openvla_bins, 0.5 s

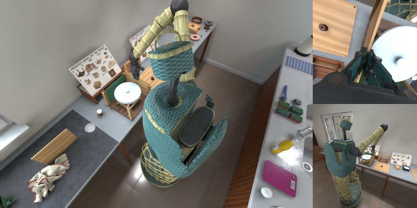R -189 -252 1363, -2 56 83, -55 68 -48, 6. Base. Camera 1237, 2 -56 -83

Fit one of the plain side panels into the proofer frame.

127 142 147 128 128 128 0 128 128 128
